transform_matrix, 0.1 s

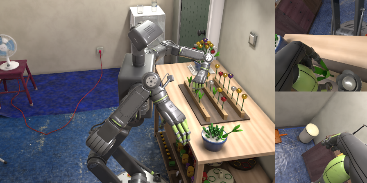R 200 -459 434, -1 0 -100, 82 -57 0, 96, tips 15 -12 123, 21 106 124, 4 106 125, -13 107 122, -28 104 102. L 374 386 110, 0 1 -100, 49 87 1, 29, tips 15 -16 124, 15 -77 125, 7 -43 74, -10 -40 66, -21 -39 60. Base. Camera 157 -1307 1149, -9 84 -53, 99 10 -2
right matrix: 0.566 0.825 -0.007 0.200 0.825 -0.566 -0.005 -0.459 -0.008 -0.003 -1.000 0.434; gripper: 0.096; thumb: 0.015 -0.012 0.123; index: 0.021 0.106 0.124; middle: 0.004 0.106 0.125; ring: -0.013 0.107 0.122; little: -0.028 0.104 0.102
left matrix: -0.869 0.494 -0.004 0.374 0.494 0.869 0.008 0.386 0.007 0.005 -1.000 0.110; gripper: 0.029; thumb: 0.015 -0.016 0.124; index: 0.015 -0.077 0.125; middle: 0.007 -0.043 0.074; ring: -0.010 -0.040 0.066; little: -0.021 -0.039 0.060
base: 0.000 0.000 0.000

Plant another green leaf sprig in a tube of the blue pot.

right matrix: 0.566 0.825 -0.007 0.200 0.825 -0.566 -0.003 -0.459 -0.007 -0.004 -1.000 0.434
left matrix: -0.869 0.494 -0.004 0.374 0.494 0.869 0.008 0.386 0.008 0.005 -1.000 0.110; gripper: 0.014; thumb: 0.015 -0.028 0.124; index: 0.015 -0.065 0.125
